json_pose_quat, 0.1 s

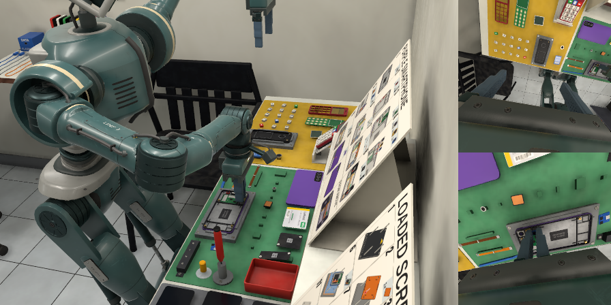R 388 -44 40, 0 -1 -100, -1 -100 1, 8. L 365 337 320, 0 0 -100, 0 -100 0, 110. Base. Camera 698 -992 759, -28 81 -51, 95 29 -7
{"right": {"position": [0.388, -0.044, 0.040], "rotation": [0.006, 1.000, -0.004, -0.002], "gripper": 0.008}, "left": {"position": [0.365, 0.337, 0.320], "rotation": [0.000, -1.000, -0.001, 0.000], "gripper": 0.110}, "base": [0.000, 0.000, 0.000]}

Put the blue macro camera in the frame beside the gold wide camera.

{"right": {"position": [0.388, -0.044, 0.038]}}
